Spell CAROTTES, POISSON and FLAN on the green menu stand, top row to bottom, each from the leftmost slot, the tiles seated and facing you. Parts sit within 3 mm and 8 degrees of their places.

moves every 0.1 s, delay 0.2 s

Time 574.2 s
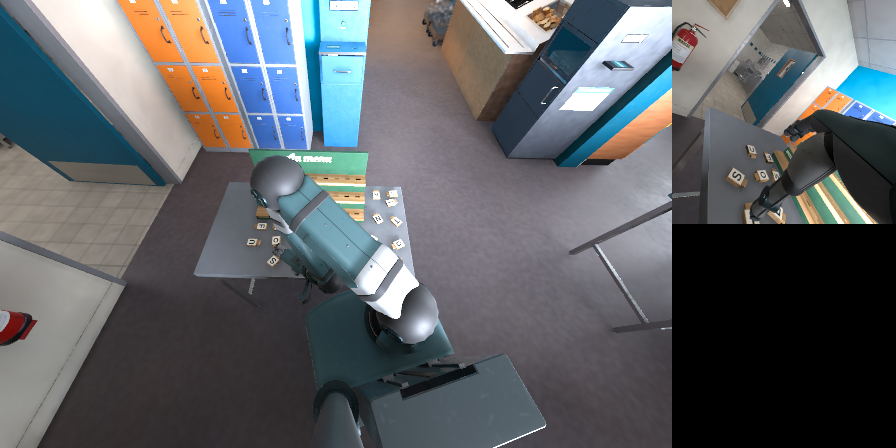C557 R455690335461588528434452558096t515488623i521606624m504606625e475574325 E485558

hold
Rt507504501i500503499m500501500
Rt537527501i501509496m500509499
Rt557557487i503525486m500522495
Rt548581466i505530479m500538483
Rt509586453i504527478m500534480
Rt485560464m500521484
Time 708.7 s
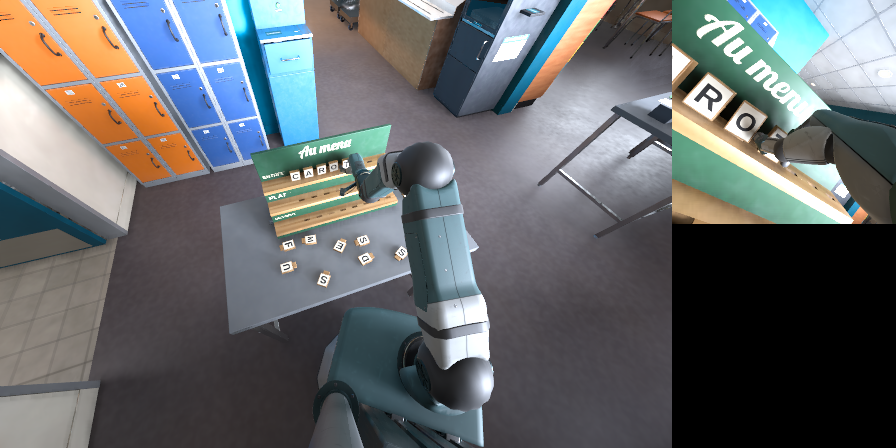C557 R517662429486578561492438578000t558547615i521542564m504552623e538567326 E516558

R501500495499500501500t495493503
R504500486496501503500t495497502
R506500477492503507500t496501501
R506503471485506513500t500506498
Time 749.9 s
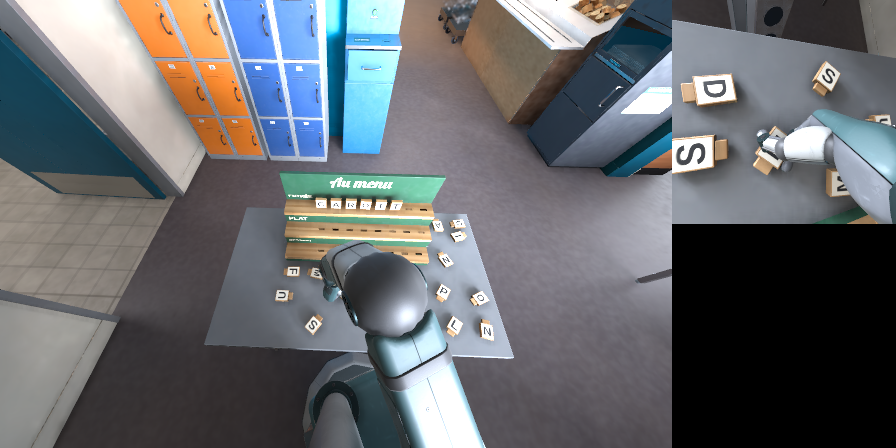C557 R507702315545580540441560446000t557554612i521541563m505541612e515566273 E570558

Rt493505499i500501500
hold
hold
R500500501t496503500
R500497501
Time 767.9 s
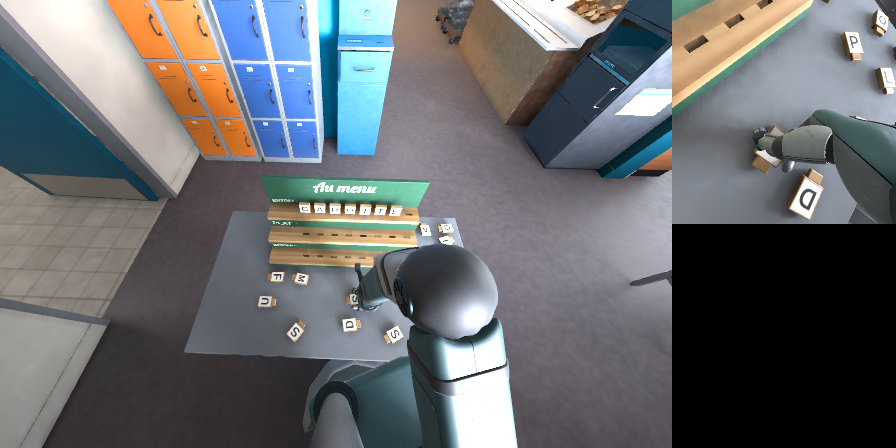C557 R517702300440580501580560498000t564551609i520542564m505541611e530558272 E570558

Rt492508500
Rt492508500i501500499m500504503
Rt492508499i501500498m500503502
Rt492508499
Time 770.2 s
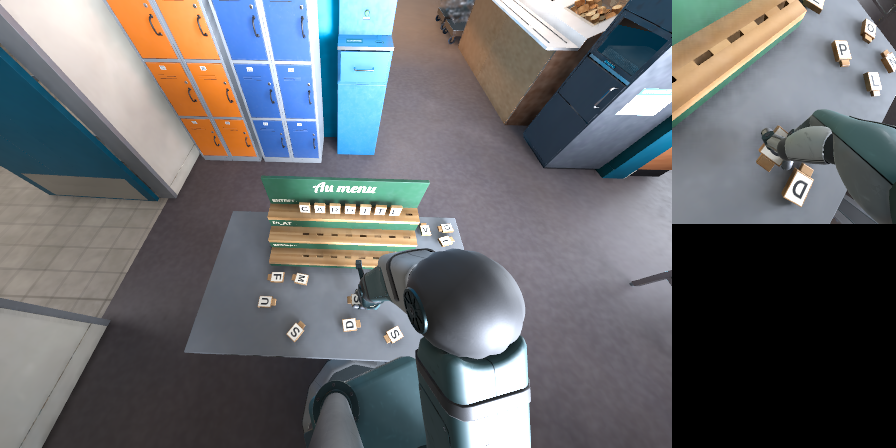C557 R517696300440580501580560497000t554561610i521542564m505546616e531553268 E570558

Rt493504499m500504503
Rt495503500m500500501
Rm500497500
hold
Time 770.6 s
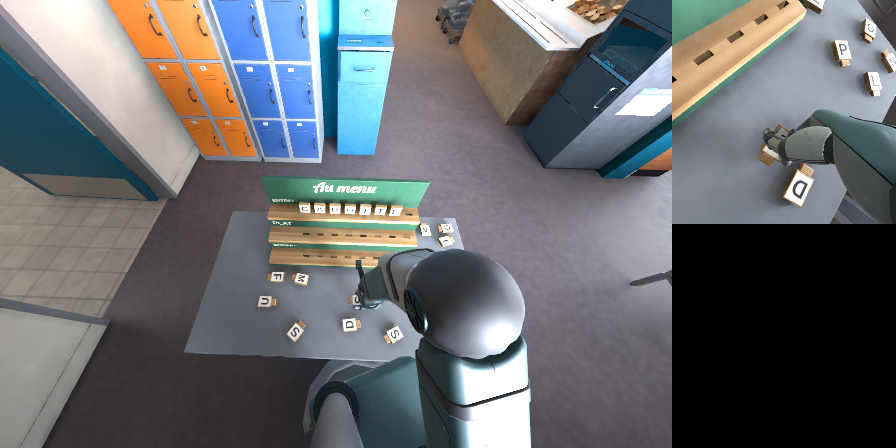C557 R517696300440580501580560497000t552563609i521542564m504554620e531553268 E570558

hold
hold
hold
R503491503502498500500
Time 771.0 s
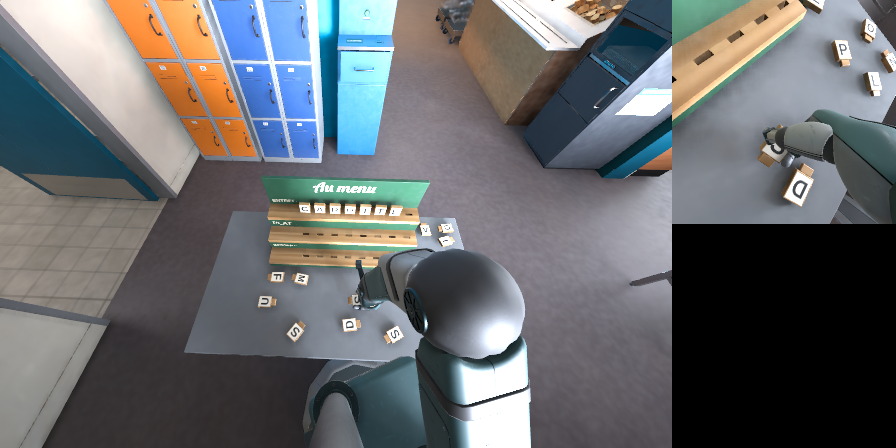C557 R517696300440580501580560497000t553562609i521542564m504551620e531553268 E570558

R507482507504496501500
R515475514509493501500
R523471522514489501500
R529470529519485499500
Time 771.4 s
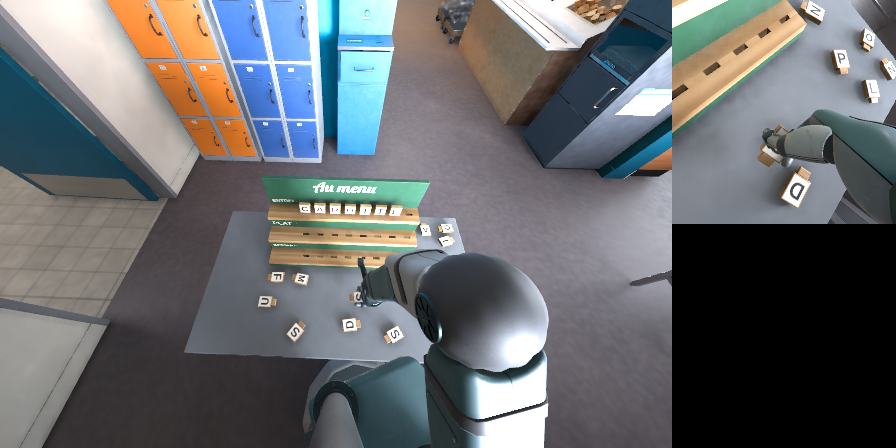C557 R520689303439579503579561506000t553562610i521542564m504551620e534548264 E570558

R533470533521482496500
R534470534522481493500
R534471535522481490500
R534472535522481487500
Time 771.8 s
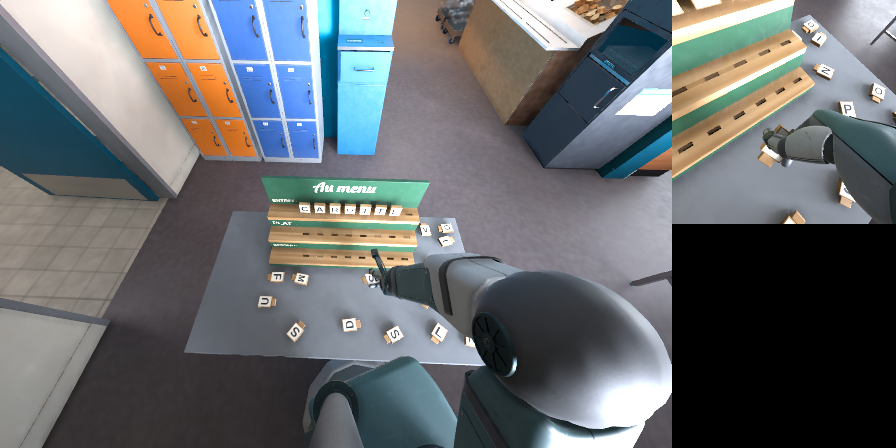C557 R532677316442580511576550541000t553562609i521542564m504551620e543542257 E570558

R533472534521482484500
R532473533520483482500
R531474533520483480500
R531475533519484478500
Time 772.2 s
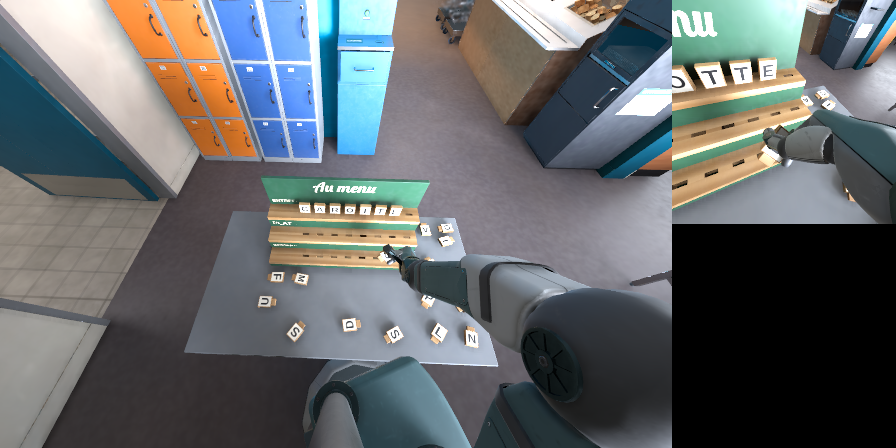C557 R546665331456587522568517571000t553562609i521542564m504551620e548540253 E570558

R530475534518486477500
R529477534518487475500
R528479534517488474500
R526484534516490474500
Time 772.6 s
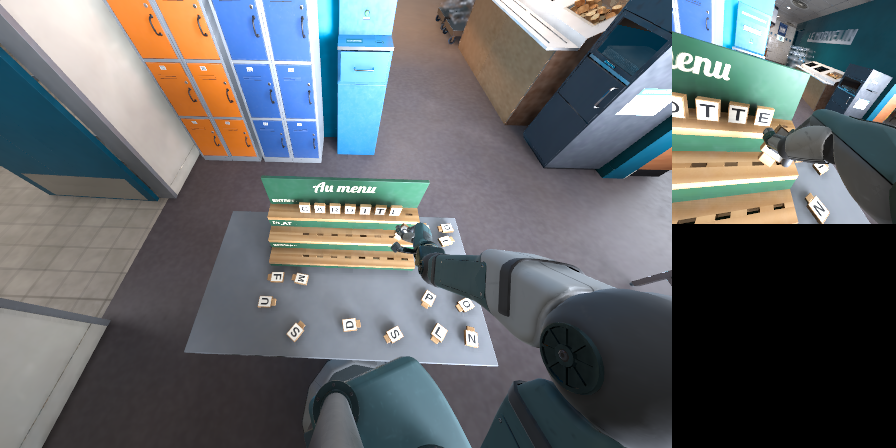C557 R559655346479590538550476583000t553562609i521542564m504551620e552541254 E570558

R523489533514492477500
R517498528510495483500
R511504522506497490500
R505505512503499495500
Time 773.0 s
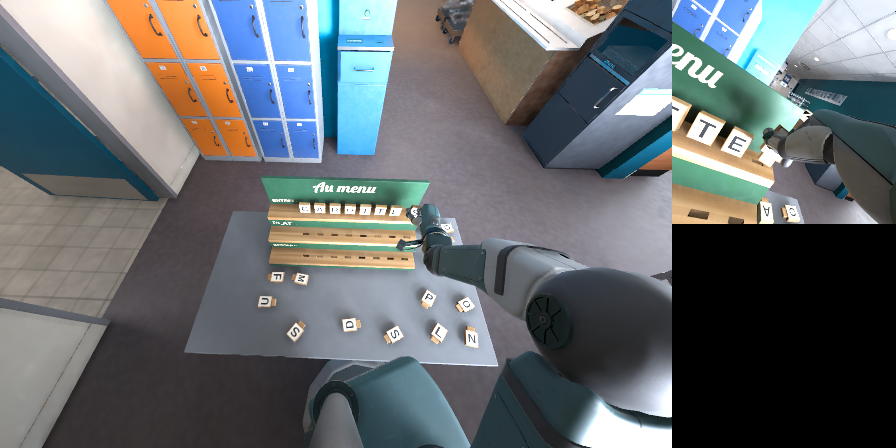C557 R569650360502585553527448581000t553562609i521542564m504551620e555546261 E570558

R502502504
hold
hold
hold
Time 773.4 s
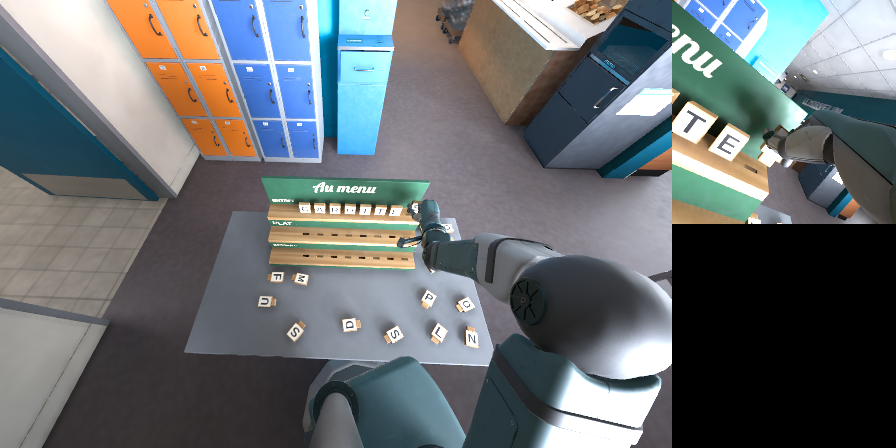C557 R571651363506583556524445580000t553562609i521542564m504551620e555549264 E570558

R500498500
R500495500
R500493500
R500492500
R500491500
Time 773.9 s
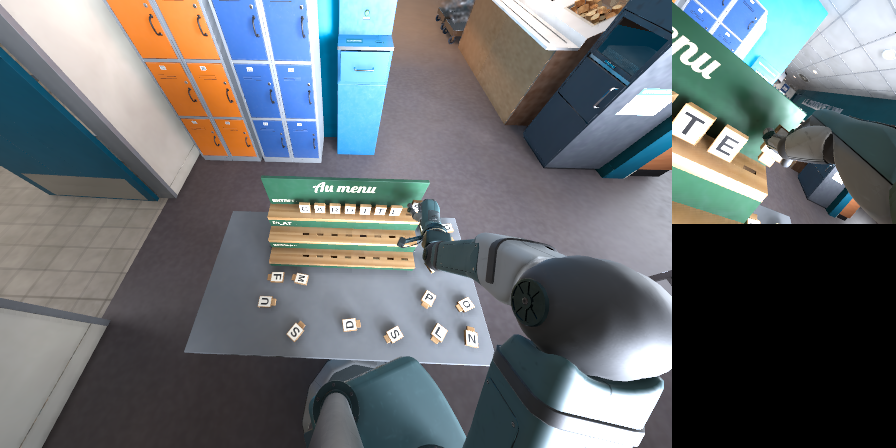C557 R571650363506583556524445580000t553562609i521542564m504551620e555548263 E570558

R499490498
R498492490499500500500
R497496480496500500500
R494502470491499501500
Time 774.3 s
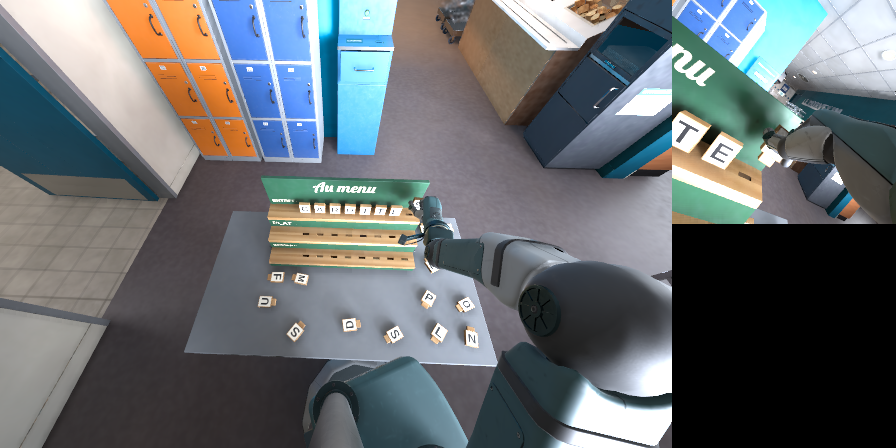C557 R571646363505583556524445580000t553562609i521542564m504551620e555546260 E570558

R490510464485499501500
R486519461479497502500
R484525461476496502500
R483529463474496502500
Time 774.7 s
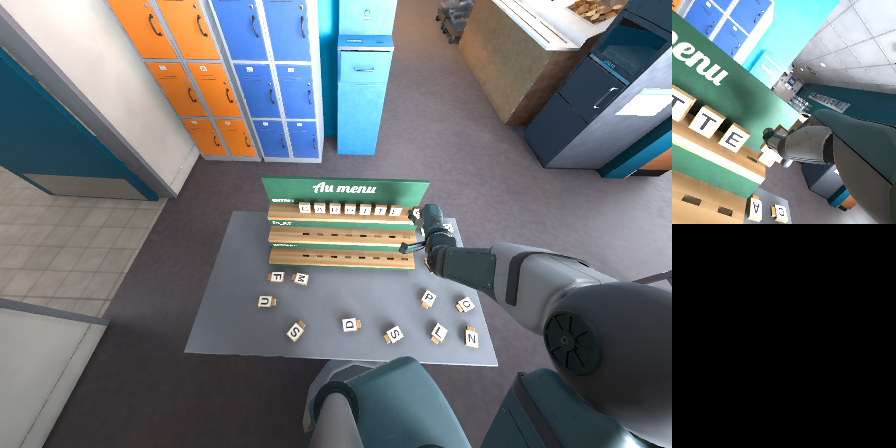C557 R568649349504591542524458588000t553562609i521542564m504551620e553540253 E570558

R483531465474495502500
R483532466473495502500
R483533466473494502500
R483534467473494502500
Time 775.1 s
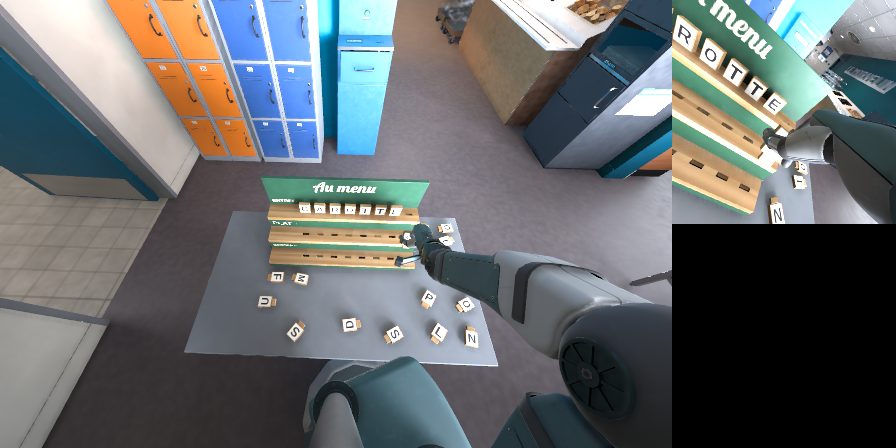C557 R561662333500600508518493598000t553562609i521542564m504551620e551539251 E570558

R483535468474494502500
R483537469474494502500
R483538470475493502500
R485537473477494502500
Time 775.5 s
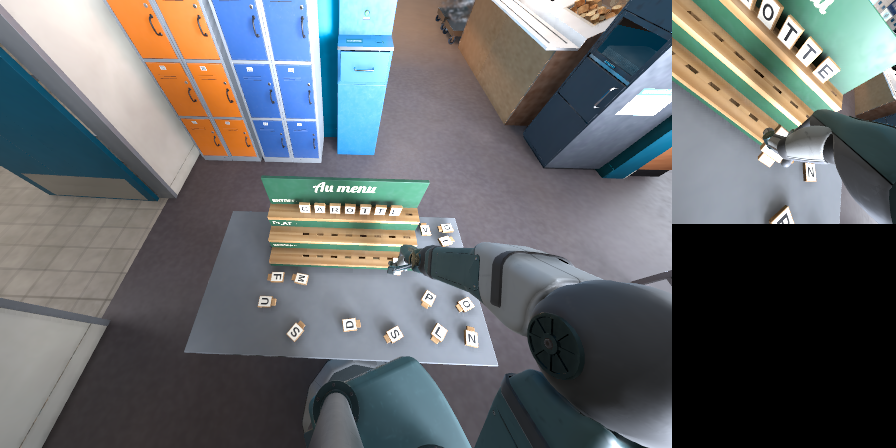C557 R554676317498595470510530595000t553562609i521542564m504551620e550544260 E570558

R487535478481495501500
R491530485488496501500
R496524492494498500500
R499517497
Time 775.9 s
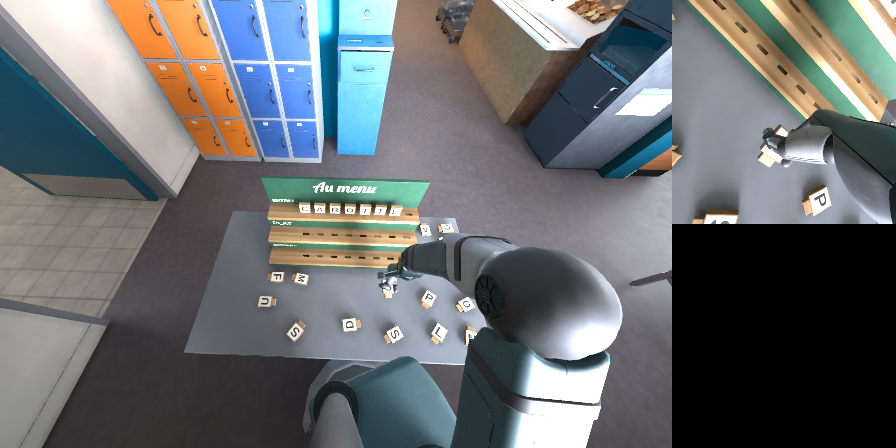C557 R548691306500582442501558582000t553562609i521542564m504551620e548555271 E570558

R500511499
R500508500500500500500
R500506500
R500504500
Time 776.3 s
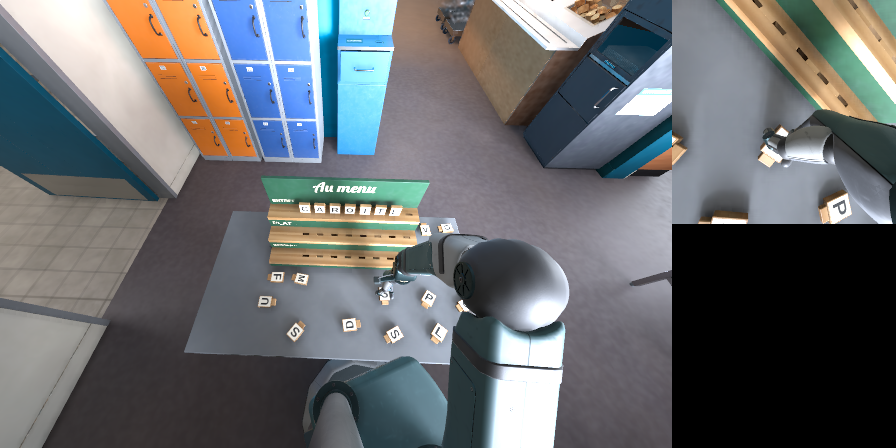C557 R547698304500580439500561580000t553562609i521542564m504551620e548560274 E570558

R500503500
R500503499
hold
hold
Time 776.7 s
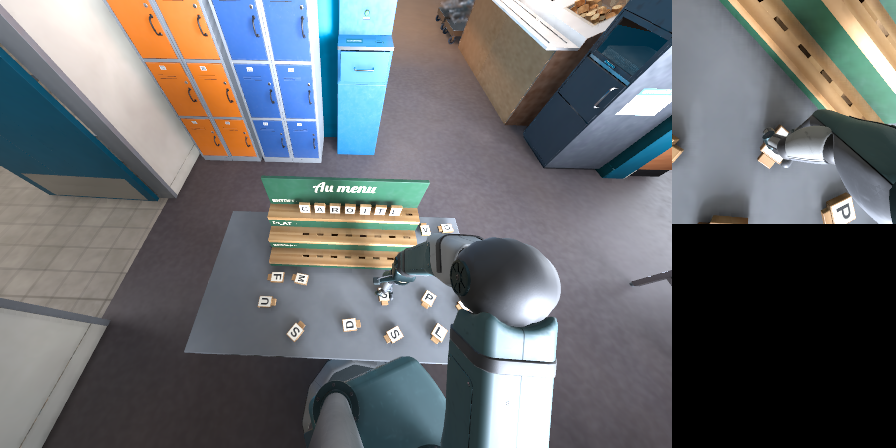C557 R547699305500580439500561580000t553562609i521542564m504550619e548561275 E570558

hold
Rt506490504m500497499
Rt504490505
Rt503489505
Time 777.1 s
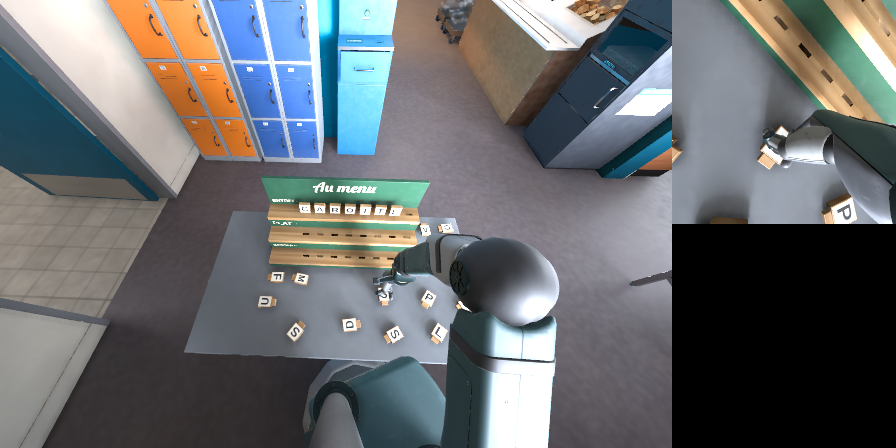C557 R547700305500580440500560580000t555561610i521542564m504549619e548561275 E570558

Rt502491503
Rt501496501m500499500
Rt501496501
Rt501496501
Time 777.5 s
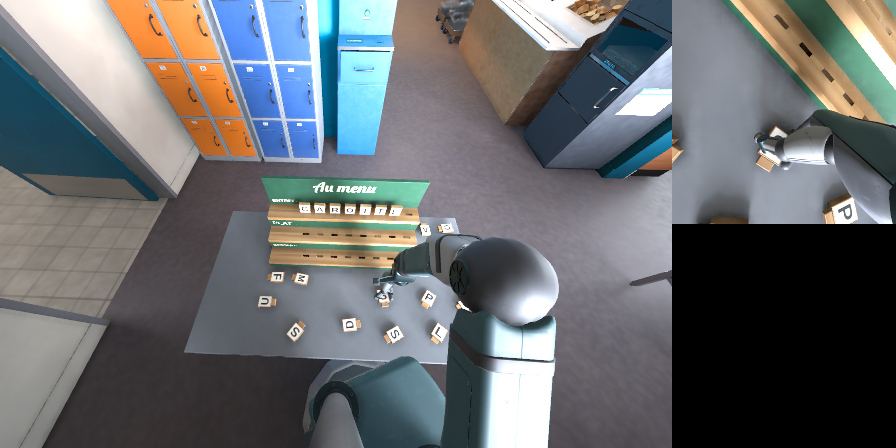C557 R547700304500580439500561580000t558549615i521542564m504546618e548561275 E570558

Rt501496501
Rt501497501
Rt501498500
Rt501498500
hold
R500498501t504503497
R501491505
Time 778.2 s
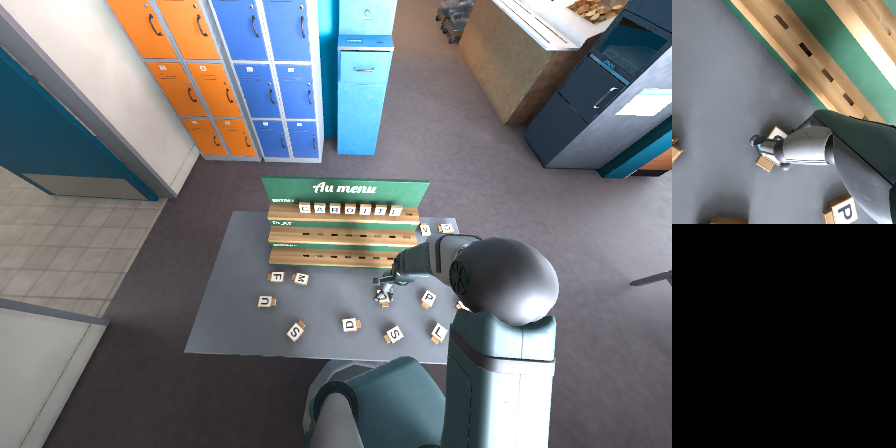C557 R547700304500580439500561580000t560543616i521542564m504546618e548561275 E570558

R502483510t503503497
R504481520t503502497
R506483527t503502497
R506487526t503503497
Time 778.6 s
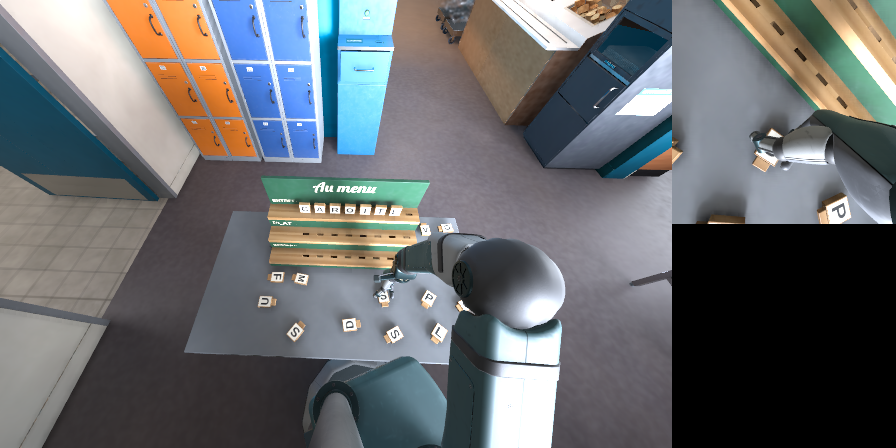C557 R548695307500580440500560580000t564547613i521542564m504546618e549558273 E570558

R505490520t502503498
R503494511
hold
hold
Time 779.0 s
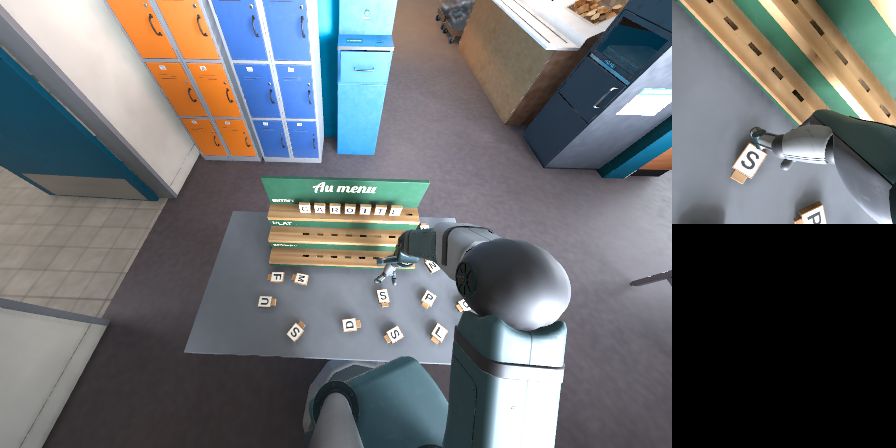C557 R550690317500580439500561580000t567550609i521542564m504546618e549559274 E570558

hold
Rm501496495
hold
Rm500497495
hold
